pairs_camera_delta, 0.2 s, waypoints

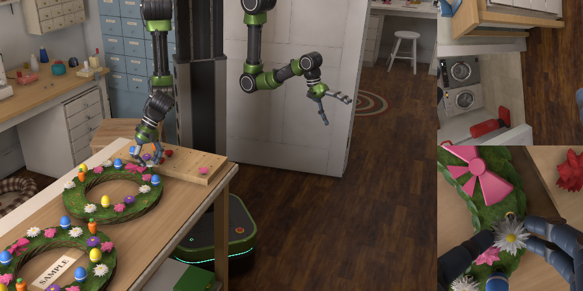R -261 61 1673, 1 88 47, 80 -28 52, 29, tips 0 -24 144, 12 22 146, -12 22 146. L 490 -142 1851, 60 76 -24, -41 55 73, 126, tips 0 75 145, 12 -74 147, -12 -74 147. Base. Camera 1795, 0 -88 -47

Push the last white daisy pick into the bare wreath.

R: position x=+0 y=+23 z=+13 rotation rx=-0.1 ry=+0.0 rz=+0.0 grip=-15 thumb thumb_x=+0 thumb_y=+11 thumb_z=-4 index index_x=+0 index_y=-10 index_z=-3 middle middle_x=+0 middle_y=-10 middle_z=-3 | L: position x=+0 y=+0 z=+0 | base forward=+0 left=+0 turn_left=+0.0
